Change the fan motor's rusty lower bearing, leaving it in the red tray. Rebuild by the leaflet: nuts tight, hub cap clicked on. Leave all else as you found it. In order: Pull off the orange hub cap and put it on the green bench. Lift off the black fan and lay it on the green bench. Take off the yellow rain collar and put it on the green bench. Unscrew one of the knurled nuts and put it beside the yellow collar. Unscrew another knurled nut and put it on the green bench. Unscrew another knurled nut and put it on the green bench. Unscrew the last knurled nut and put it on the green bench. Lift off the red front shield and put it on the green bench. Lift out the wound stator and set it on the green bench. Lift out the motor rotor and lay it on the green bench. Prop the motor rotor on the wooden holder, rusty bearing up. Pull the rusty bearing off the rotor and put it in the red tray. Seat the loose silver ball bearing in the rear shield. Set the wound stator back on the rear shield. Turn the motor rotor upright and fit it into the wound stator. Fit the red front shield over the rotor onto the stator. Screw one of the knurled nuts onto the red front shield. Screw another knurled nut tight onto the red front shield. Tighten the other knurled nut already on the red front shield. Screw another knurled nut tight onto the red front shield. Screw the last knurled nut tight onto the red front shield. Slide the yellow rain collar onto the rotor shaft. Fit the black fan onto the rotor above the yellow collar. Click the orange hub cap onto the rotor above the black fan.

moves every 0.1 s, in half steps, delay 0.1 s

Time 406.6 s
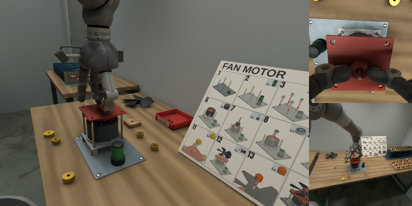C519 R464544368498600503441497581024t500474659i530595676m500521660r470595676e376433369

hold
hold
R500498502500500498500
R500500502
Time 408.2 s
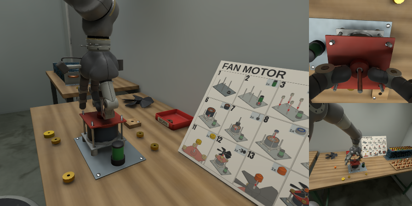C519 R464550368500600502441498581024t500474659i530595676m500521660r470595676e378434369

R500498500
hold
hold
hold
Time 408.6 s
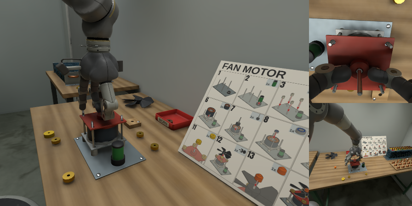C519 R464550368499600503441498581024t500474659i530595676m500521660r470595676e378434368

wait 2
R500502500
R500504500
R500502502
Rt500508496i500499500m500487494
Rt500503499i500499500m500495499
Rt500499500i500501500m500501500
Rt500498500i500501500m500502500
Rt500496500m500504500
R500500500t500495500m500505500
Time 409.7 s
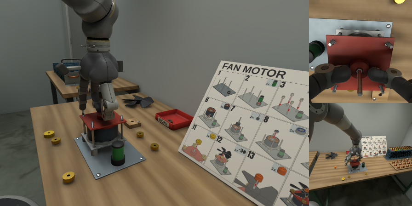C519 R464551368500600503441498581026t500473658i530596676m500522660r470595676e378434369

Rt500495500i500514492m500506500r500514493
Rt500498500i500517490r500517491
Ri500519489r500517490
Ri500517488r500516489
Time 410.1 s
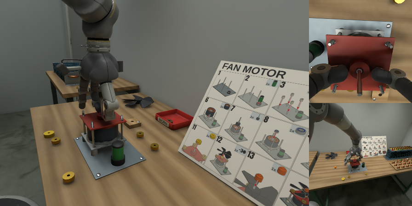C519 R464551368500600503441498581036t500469658i530611667m500528660r470610668e378434369

Ri500512491r500513490
hold
Ri500505496r500504496
Ri500503497r500504496
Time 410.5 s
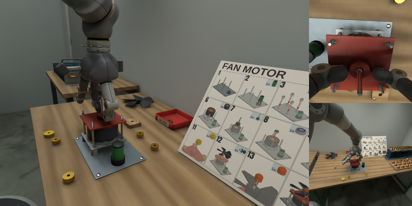C519 R464550368500600503441498581036t500469658i530623659m500528660r470621661e378434369

hold
R500494500i500503497r500503497
R500468500
R500442500
R498432500r500503497
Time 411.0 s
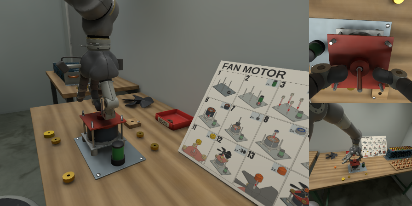C519 R464546368500600502441498581036t500469658i530622659m500528660r470619662e375432369

R500440500r500503497
R500464500
Rr500503497
Rr500503497
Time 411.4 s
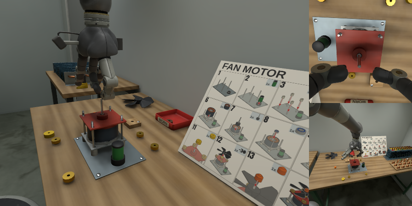C519 R464535368500600503441498581036t500469658i530622659m500528660r470618663e372431369

hold
Rr500506495
Rt500493507m500507507
Rt500477517m500526517
